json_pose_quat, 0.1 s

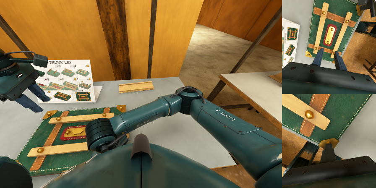R 206 98 103, 0 -2 -100, 78 -63 1, 0. L 308 333 304, 0 0 -100, -98 -17 0, 35. Base. Head 0 45. Camera 111 0 547, 71 0 -71, 0 -100 0
{"right": {"position": [0.206, 0.098, 0.103], "rotation": [0.008, 0.903, 0.430, -0.003], "gripper": 0.000}, "left": {"position": [0.308, 0.333, 0.304], "rotation": [0.000, -0.766, 0.643, -0.003], "gripper": 0.035}, "base": [0.000, 0.000, 0.000], "head": [0.002, 0.787]}

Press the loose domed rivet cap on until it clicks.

{"right": {"position": [0.206, 0.097, 0.099]}, "head": [-0.001, 0.787]}
